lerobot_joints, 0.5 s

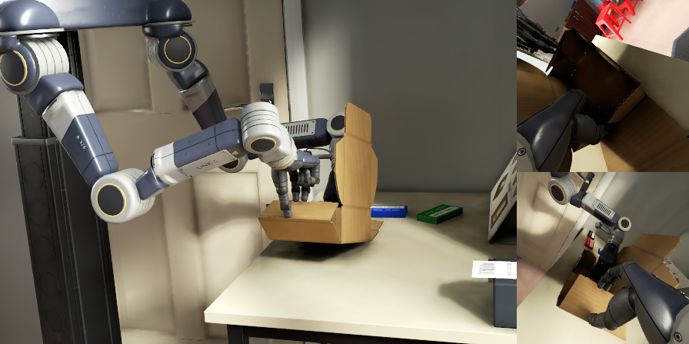R joints -6 39 -6 71 56 -98 -71, 494 24 151, -2 25 -97, -10 96 25, 48, tips 16 9 125, 23 70 125, 7 74 125, -10 43 56, -22 42 51. L joints 54 31 -48 76 60 -85 -98, 494 252 31, 25 1 -97, -7 100 0, 0, tips 19 -43 123, 22 -61 128, 3 -53 123, -10 -40 66, -22 -39 60. Torso joints 587. Base. Camera 1125 -1115 498, -52 83 -21, 85 51 -7
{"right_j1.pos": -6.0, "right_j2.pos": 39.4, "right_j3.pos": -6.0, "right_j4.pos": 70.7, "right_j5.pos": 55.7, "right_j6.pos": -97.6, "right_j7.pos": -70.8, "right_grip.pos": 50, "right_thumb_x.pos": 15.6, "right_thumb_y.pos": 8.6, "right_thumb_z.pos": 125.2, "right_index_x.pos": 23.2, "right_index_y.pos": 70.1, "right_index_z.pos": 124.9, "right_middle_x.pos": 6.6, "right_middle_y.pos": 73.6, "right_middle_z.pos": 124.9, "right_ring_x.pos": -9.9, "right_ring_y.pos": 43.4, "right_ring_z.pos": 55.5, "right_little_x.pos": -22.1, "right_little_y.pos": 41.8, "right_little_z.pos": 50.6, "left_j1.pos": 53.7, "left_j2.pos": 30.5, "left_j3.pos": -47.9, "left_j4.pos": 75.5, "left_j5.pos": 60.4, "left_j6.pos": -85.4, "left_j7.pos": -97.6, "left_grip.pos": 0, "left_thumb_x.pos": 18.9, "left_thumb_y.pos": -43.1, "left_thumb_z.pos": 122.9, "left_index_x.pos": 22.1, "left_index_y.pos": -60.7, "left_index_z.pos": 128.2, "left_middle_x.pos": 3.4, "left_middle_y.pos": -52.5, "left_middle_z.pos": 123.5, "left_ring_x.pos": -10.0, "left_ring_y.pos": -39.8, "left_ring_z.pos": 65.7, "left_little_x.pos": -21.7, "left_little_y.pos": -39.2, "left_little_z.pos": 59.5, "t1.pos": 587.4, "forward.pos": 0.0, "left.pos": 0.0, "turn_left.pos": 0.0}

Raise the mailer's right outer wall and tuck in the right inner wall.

{"right_j1.pos": 2.9, "right_j2.pos": 36.4, "right_j3.pos": 5.1, "right_j4.pos": 55.0, "right_j5.pos": 75.0, "right_j6.pos": -103.2, "right_j7.pos": -91.8, "right_grip.pos": 35, "right_thumb_x.pos": 17.1, "right_thumb_y.pos": 35.4, "right_thumb_z.pos": 122.2, "right_index_x.pos": 21.7, "right_index_y.pos": 57.2, "right_index_z.pos": 121.9, "right_middle_x.pos": 5.4, "right_middle_y.pos": 58.2, "right_middle_z.pos": 120.5, "right_ring_x.pos": -9.9, "right_ring_y.pos": 42.4, "right_ring_z.pos": 57.0, "right_little_x.pos": -21.2, "right_little_y.pos": 41.2, "right_little_z.pos": 51.7, "left_j1.pos": 53.5, "left_j2.pos": 30.4, "left_j3.pos": -48.0, "left_j4.pos": 74.4, "left_j5.pos": 60.0, "left_j6.pos": -84.9, "left_j7.pos": -97.8, "left_grip.pos": 0, "left_thumb_x.pos": 16.7, "left_thumb_y.pos": -57.3, "left_thumb_z.pos": 116.8, "left_index_x.pos": 22.1, "left_index_y.pos": -60.0, "left_index_z.pos": 128.3, "left_middle_x.pos": 4.5, "left_middle_y.pos": -41.5, "left_middle_z.pos": 118.6, "left_ring_x.pos": -9.8, "left_ring_y.pos": -39.9, "left_ring_z.pos": 66.6, "left_little_x.pos": -21.1, "left_little_y.pos": -39.2, "left_little_z.pos": 60.4, "t1.pos": 587.4, "forward.pos": 0.0, "left.pos": -0.1, "turn_left.pos": 0.0}
